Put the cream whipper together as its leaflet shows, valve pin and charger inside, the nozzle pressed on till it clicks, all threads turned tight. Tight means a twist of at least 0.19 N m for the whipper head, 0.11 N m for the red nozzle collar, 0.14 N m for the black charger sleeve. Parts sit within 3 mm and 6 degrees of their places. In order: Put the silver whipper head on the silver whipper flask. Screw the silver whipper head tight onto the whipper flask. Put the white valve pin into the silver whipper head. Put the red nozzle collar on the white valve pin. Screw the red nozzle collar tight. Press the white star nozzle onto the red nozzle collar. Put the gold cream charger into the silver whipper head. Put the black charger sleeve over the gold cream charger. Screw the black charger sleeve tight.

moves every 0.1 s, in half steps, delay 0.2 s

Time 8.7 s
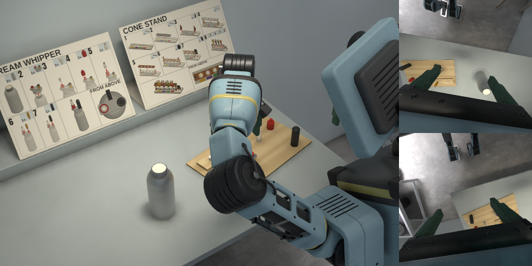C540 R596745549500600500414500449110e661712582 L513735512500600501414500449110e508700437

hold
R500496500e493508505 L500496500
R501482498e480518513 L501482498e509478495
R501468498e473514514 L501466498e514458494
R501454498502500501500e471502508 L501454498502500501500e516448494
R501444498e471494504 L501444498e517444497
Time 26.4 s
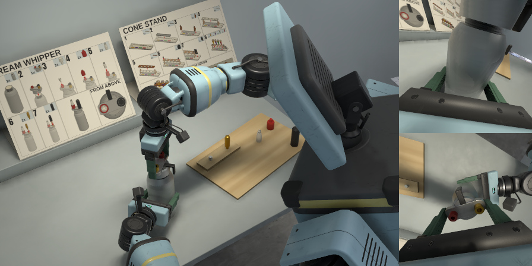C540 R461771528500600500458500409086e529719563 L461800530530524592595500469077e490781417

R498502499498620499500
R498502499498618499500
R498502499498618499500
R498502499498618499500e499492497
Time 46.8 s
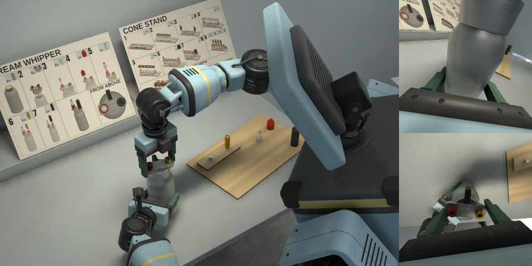C540 R461772528500600501587499549085e529715562 L461800530530524592595500469077e490782417

R500500500497616501500
R500500500499614502500
R500500500499598502500
R498500499499574502500
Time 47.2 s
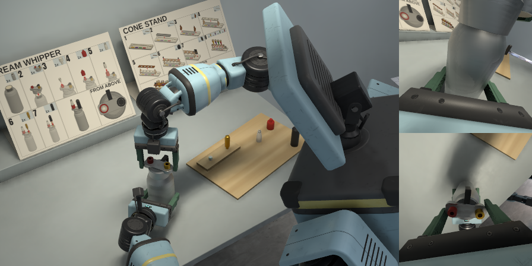C540 R461772528501600500597500476085e529713562 L461800530530524592595500469077e490782417

R498500499499546502500
R498500499499520502500
hold
hold
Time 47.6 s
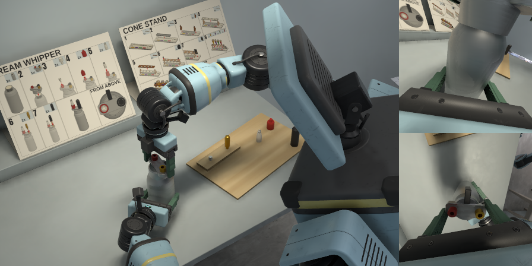C540 R461772528500600500569500428085e529712562 L461800530531524592595500468077e490782417

R498500499499502502518
hold
hold
hold
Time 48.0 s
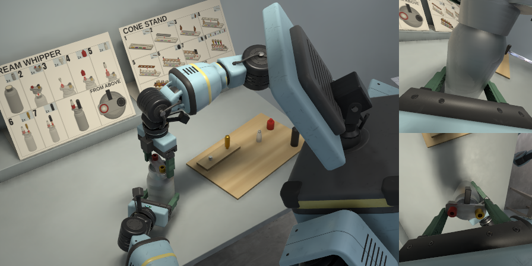C540 R461772528500600500568500427089e529712562 L461800530531524592595500468077e490782417

R499496502
R500478500
R505462507500494500495
R519452525500476500500
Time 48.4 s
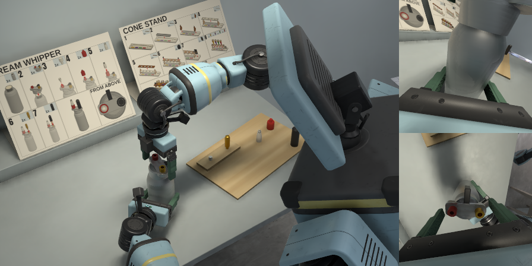C540 R461771528500600500568500427103e530711562 L461800530530524592595500469077e490782417

R537462551500458500493
R554496575500444500500
R562530588501434498489
R554544577501420498500e551524569
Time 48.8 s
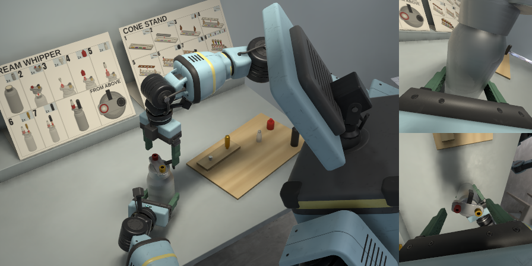C540 R465763533499600500579500439091e534708567 L461800530530524592595500469077e490782417

R544548564500408500490e546522556
R545558562500404500500
R549570568502404501489
R552578576502402501500
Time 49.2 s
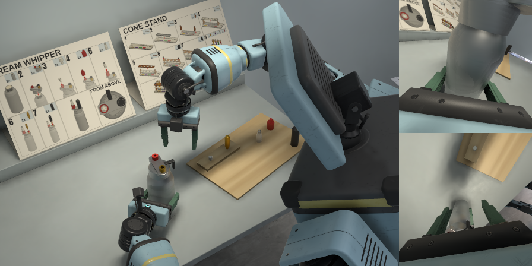C540 R477771549500600500600500492070e545712583 L461800530530524592595500469077e490782417

R553578575502402501490
R546568565503404499500
R538560554502410501495
R535558551500428500500e542520523
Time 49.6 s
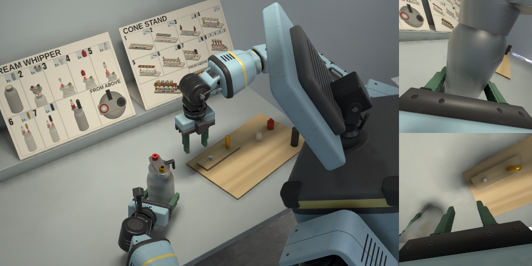C540 R488787565500600500580500560049e558721594 L461800530530524592595500469077e490782417

R534556545500448500500
R525546536502466501500
R517536524500480500500
R507514512500490500500
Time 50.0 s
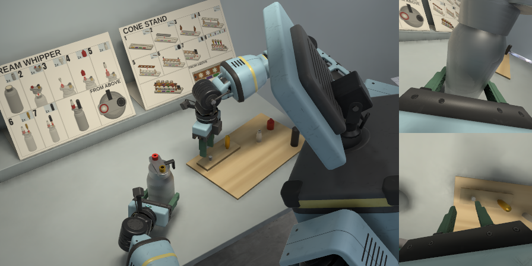C540 R497801576500600500535500594044e568728600 L461800530530524592595500469077e490781417

R503504504500498500497
hold
R500500500500500500500
hold
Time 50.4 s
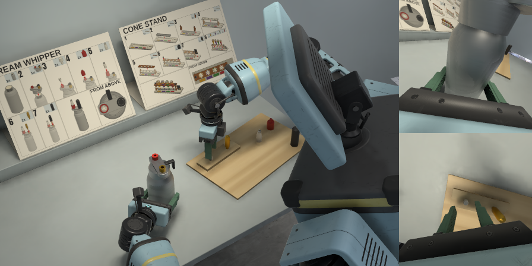C540 R498804579500600500529500596041e569729600 L461800530530523592595500469077e490781417

hold
hold
hold
hold
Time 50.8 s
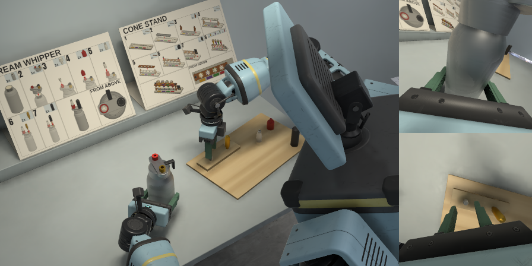C540 R498804579500600500529500596041e569729600 L461800530530524592595500469077e490781417

R498514499500500500497
R497528501500500500485
R499534502
R499530502
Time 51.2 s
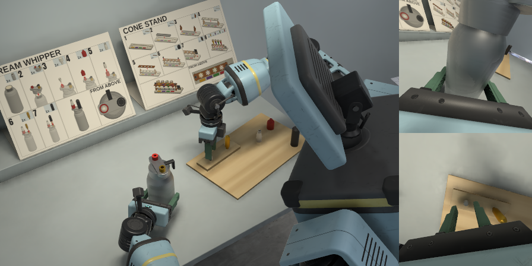C540 R498806579500600500529500596030e569729600 L461800530530524592595500469077e490781417

R500518500
R500506500
hold
hold
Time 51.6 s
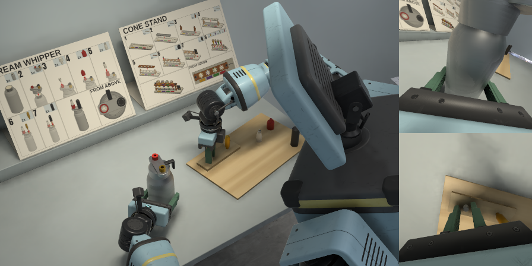C540 R498811579500600500529500596026e568732600 L461800530530523592595500469077e490781417

R500500500500500500474
hold
hold
hold
R500496500
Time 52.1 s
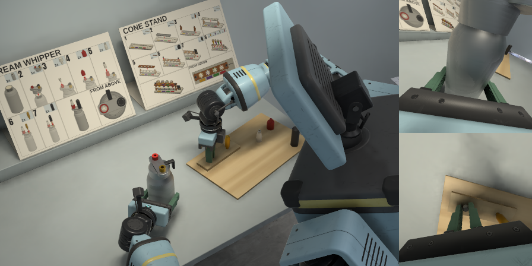C540 R498811579500600500529500596012e568732600 L461800530530523592595500469077e490781417

R500482500
R497462496
R485440481500492500500
R469422463501482498500
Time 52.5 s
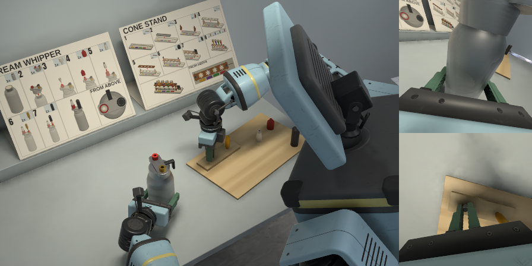C540 R498810579500600500529500596012e568731600 L461800530530523592595500469077e490781417

R453412446501474498500e452458475
R445408435500468500500e441452465
R440406431500466500500e438458459
R439404428500464500500e437460451
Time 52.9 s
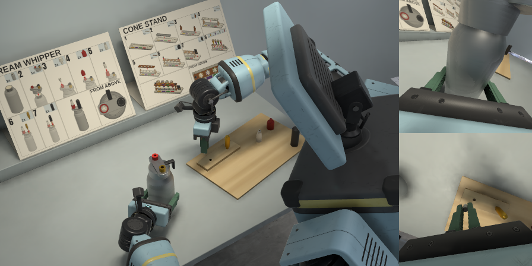C540 R492794572500600500518500598012e562725597 L461800530530523593595500469077e490781417

R439408428500462500500
R438408427502460501500
R437418425500460500500
R434422421500462500500
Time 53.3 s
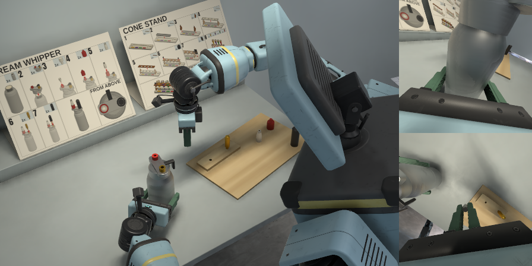C540 R479774557500600500491500600012e549716587 L461800530530523592595500469077e490782417

R435440424500468500500
R438460427501476503500
R457492450501488503500
R477514473499494502500
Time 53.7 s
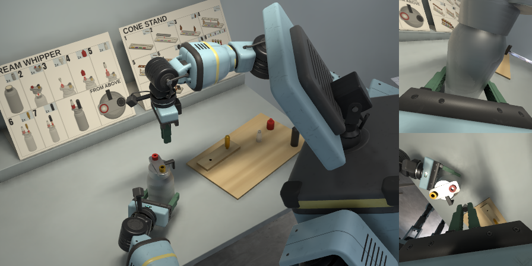C540 R464757541501600500464500593012e535709569 L461800530530523592595500469077e490782417

R492516494
R497506501500498500500
hold
hold
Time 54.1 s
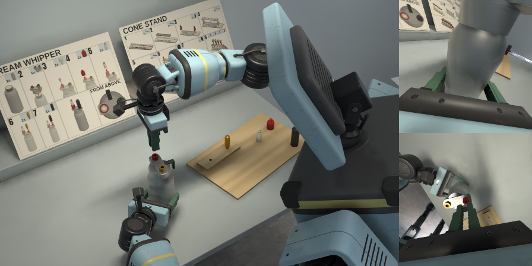C540 R458758534500600500458500591012e529710561 L461800530530523592595500469077e490782417

R500500500
hold
hold
hold
hold
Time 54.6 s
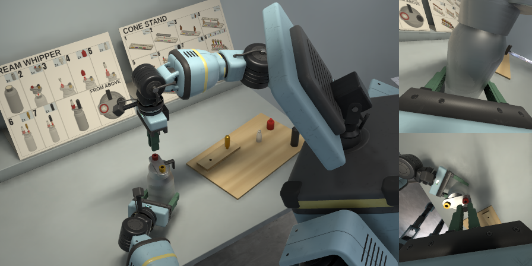C540 R458758534500600500458500591012e529710560 L461800530530524592595500469077e490782417

R500508500501500503500
R500516500
R502520501501500503500
R500518500
R500518500
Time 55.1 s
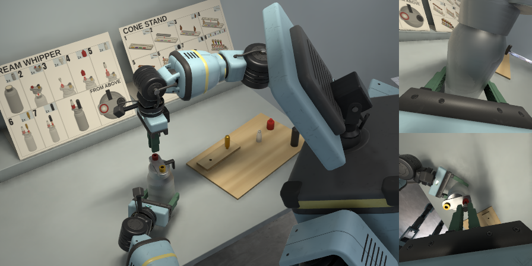C540 R458760533499600501457499590012e530711561 L461800530530524592595500469077e490782417

R500518500
R500518500
R500516500
hold
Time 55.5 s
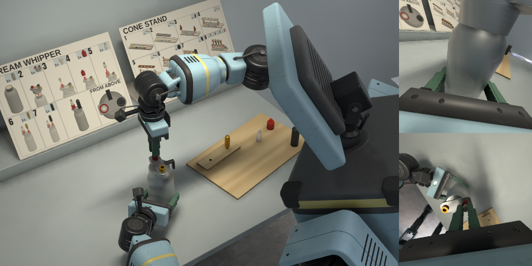C540 R458763534498600501458498591012e530713562 L461800530530524592595500469077e490782417

hold
R500502500
hold
R500502500500500500513
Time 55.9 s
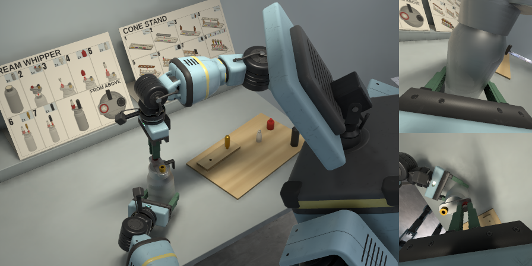C540 R458765534498600501458498591012e530713563 L461800530530524592595500469077e490782417

hold
hold
hold
R500496500
R502482501498500499500
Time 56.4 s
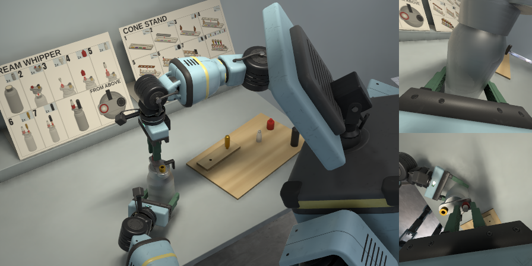C540 R458766534498600501458498591025e530714563 L461800530530524592595500469077e490782417

R506468505
R529468527498498499503
R556478554498496499500
R576498577498496499500e571488592
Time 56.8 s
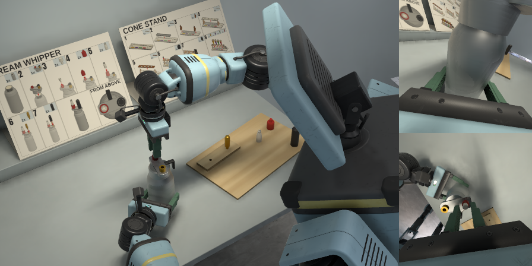C540 R459762534498600500458499591025e530712563 L461800530530524592595500469077e490782417

R587516587498494499506e580502597
R590528589501490498500e585512590
R589534588501488498503
R587536587500488500500
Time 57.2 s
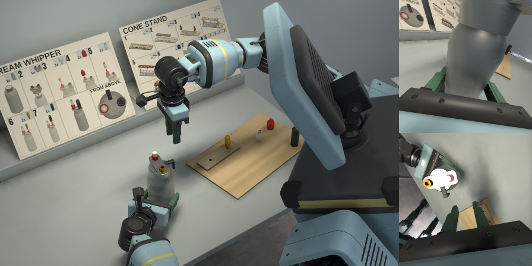C540 R473761548498600499455500589034e544710581 L461800530530524592595500469077e490782417

R587544587501488498503
R589544588501490498500
R588542585501492498503
R587542587500492500500
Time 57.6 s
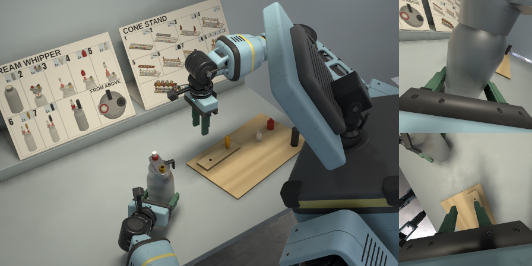C540 R493769567499600500447499585040e564715597 L461800530530524592595500469077e490781417

R587542587500490500503e600520528
R587542587501490498500
R585540586501490498503
R586542584501490498500
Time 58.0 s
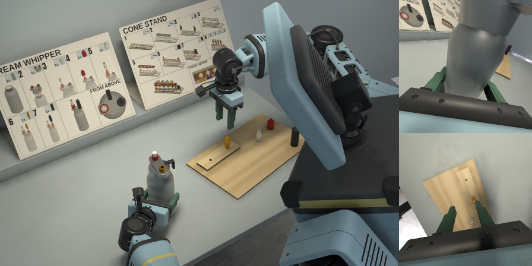C540 R512779585499600500441500581046e586721605 L461800530530524592595500469077e490782417

R585542586500490500505
R585544586500490500500
R587544587501490498500
R580544577501490498500
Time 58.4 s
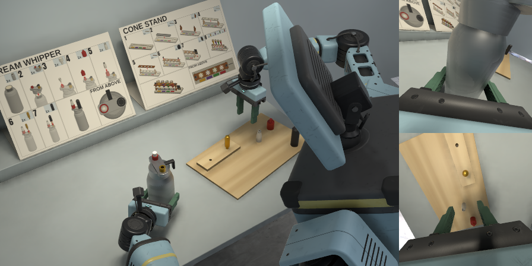C540 R533788606499600499434500575054e612728607 L461800530530524592595500469077e490782417

R566540566
R546534547502496501500
R528528529502498501503
R514516513
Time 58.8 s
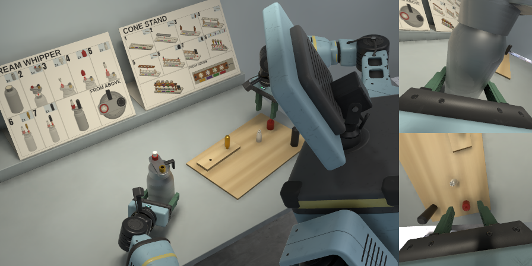C540 R548797620500600499430501572054e621730605 L461800530530524592595500469077e490782417

hold
hold
hold
R498500499
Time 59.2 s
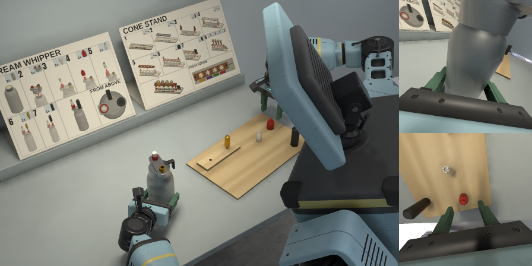C540 R552800624500600500430500571057e624730604 L461800530530524592595500469077e490782417

hold
hold
hold
hold
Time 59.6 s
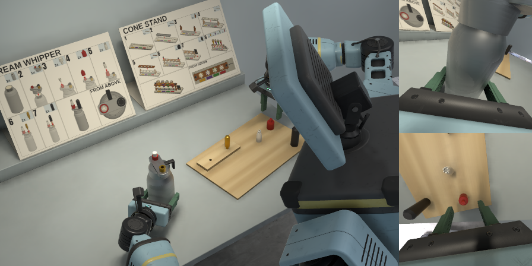C540 R552800623500600500430500571057e624730604 L461800530530524592595500469077e490782417

R500512496500502500496
R502526492500502500488
R502540492500502500500
R501548494498502499495
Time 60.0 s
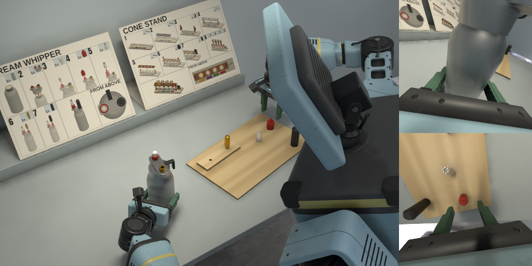C540 R552802623500600500430500571046e624730604 L461800530530524592595500469077e490782417

R499546497498502499500
R500534500
R500518500
hold
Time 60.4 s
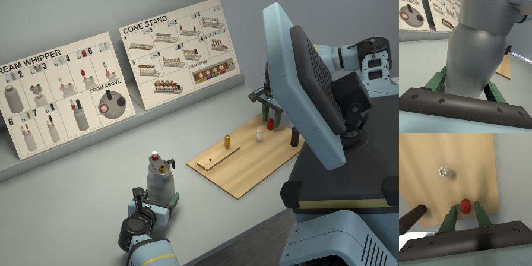C540 R552810622500600499431501572040e622731605 L461800530530524592595500469077e490782417

hold
R500500500500500500460
hold
hold
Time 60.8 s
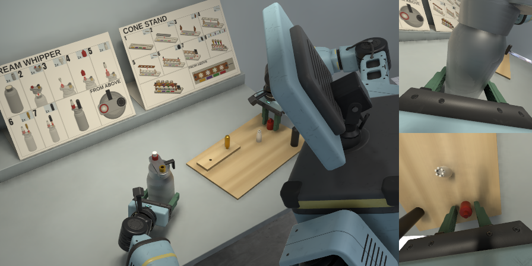C540 R552813622500600499431501572040e621732605 L461800530530524592595500469077e490782417

hold
R500496500
R500482500
R498464499502500501500
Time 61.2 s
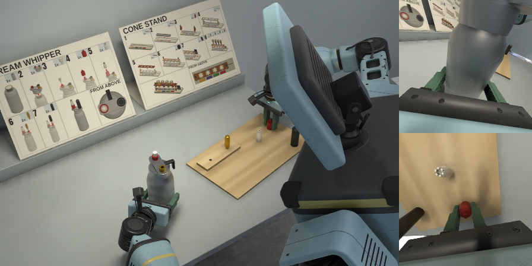C540 R552813622500600499431501572025e621732605 L461800530530524592595500469077e490782417

R488440488
R473424473500494500500
R455430456500468500500
R439446439500440500500e452486512
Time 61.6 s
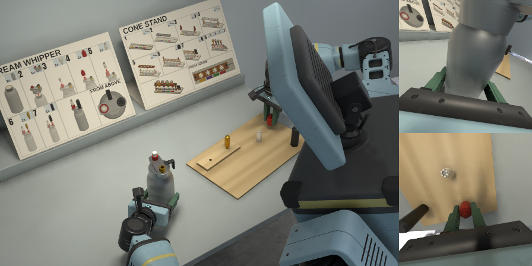C540 R551805621500600500431500572025e623731605 L461800530530524592595500469077e490782417

R424454427501428498500e434480512
R416450421500430500500e420478510
R412450415500430500500e412478506
R413450413500432500500
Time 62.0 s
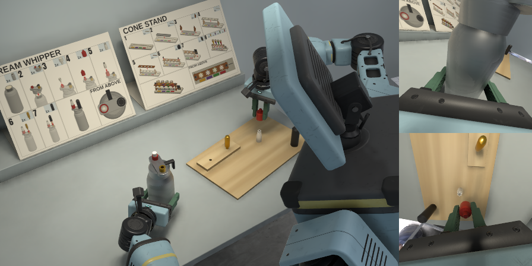C540 R538792609500600500410500543025e614728606 L461800530530524592595500469077e490782417

R414452416500432500500
R414450416500432500500
R414450416500432500500
R414450416500432500500e399466471
